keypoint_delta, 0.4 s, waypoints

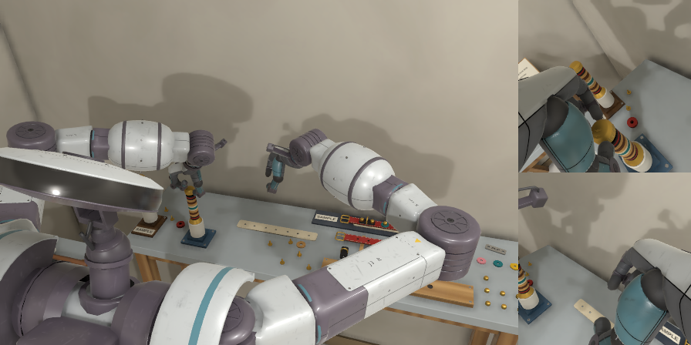R -29 839 1163, -43 90 -1, -4 -1 100, 29, tips 24 24 133, 25 93 135, 9 54 93. L -298 911 1228, 2 100 1, 83 -1 -55, 22, tips 24 -29 134, 25 -87 135, 9 -55 93. Camera 1934, -4 57 82, 100 7 0

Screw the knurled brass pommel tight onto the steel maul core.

R500500500500499504500499495t500500500m500500500 L504497500504501516482499481t500500499m500500500
